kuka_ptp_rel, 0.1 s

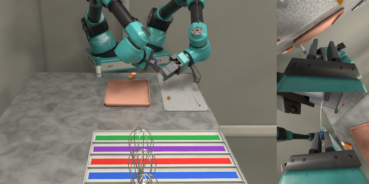R joints -1 52 69 36 90 -26, 650 -124 105, -44 77 -46, 13 -45 -88, 13. L joints -14 61 64 54 53 25, 741 -100 77, 6 -89 -45, 68 -29 67, 30. Camera 1882 -697 559, -84 35 -41, 38 93 1

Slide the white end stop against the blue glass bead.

R: GRIP(0.4)
L: PTP_REL {A1 0.04, A2 0.26, A3 -0.44, A4 -0.23, A5 -0.01, A6 2.19}
